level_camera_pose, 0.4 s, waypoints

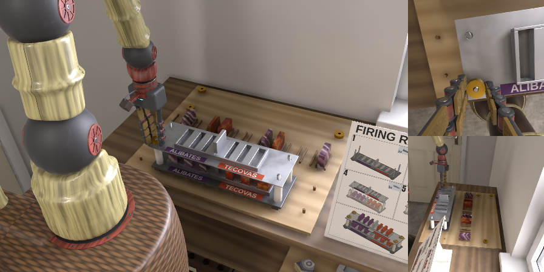R -205 828 1020, 0 100 0, 84 0 -55, 27. Base. Camera 956, -5 63 77, 100 8 0
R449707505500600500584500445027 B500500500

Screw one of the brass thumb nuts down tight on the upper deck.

R449707505500600500536500407000
